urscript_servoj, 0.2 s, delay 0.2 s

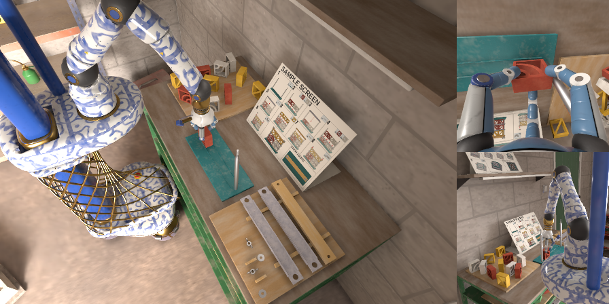R joints 44 37 6 116 9 31 -106, 389 -224 94, 4 14 -99, 51 85 14, 45, tips 0 -33 147, 29 15 147, -23 13 148. Torso joints 584. Base. Camera 116 -928 992, 28 51 -81, 88 -48 0
servoj([0.7609, 0.6376, 0.0963, 2.0301, 0.1485, 0.5332, -1.8447])
rq_move(175)
set_thumb([0.000, -0.033, 0.147])
set_index([0.029, 0.015, 0.147])
set_middle([-0.023, 0.013, 0.148])
set_torso([0.584])
set_base([0.000, 0.000, 0.0000])

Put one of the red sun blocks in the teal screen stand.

servoj([0.7412, 0.6697, 0.0935, 2.0295, 0.1462, 0.5000, -1.8268])
rq_move(202)
set_thumb([0.000, -0.030, 0.146])
set_index([0.021, 0.017, 0.146])
set_middle([-0.007, 0.004, 0.141])
set_base([0.000, 0.000, -0.0001])
